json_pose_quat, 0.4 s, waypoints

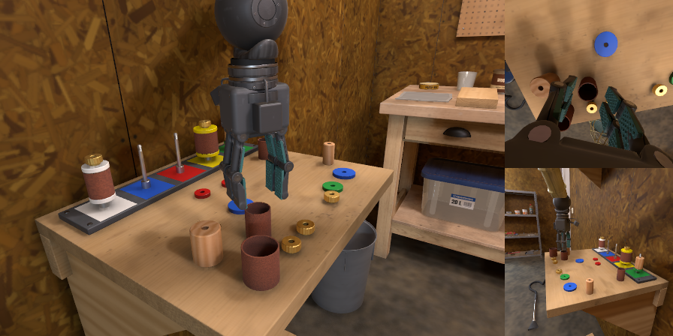R 714 -213 962, 1 -1 -100, -82 -57 0, 52. Base. Camera 631 209 1165, 19 -91 -37, -98 -19 -4
{"arm": {"position": [0.714, -0.213, 0.962], "rotation": [0.000, 0.887, -0.461, 0.006], "gripper": 0.052}, "base": [0.000, 0.000, 0.000]}

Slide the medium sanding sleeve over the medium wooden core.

{"arm": {"position": [0.714, -0.211, 0.920], "rotation": [-0.002, 0.887, -0.461, 0.005]}}
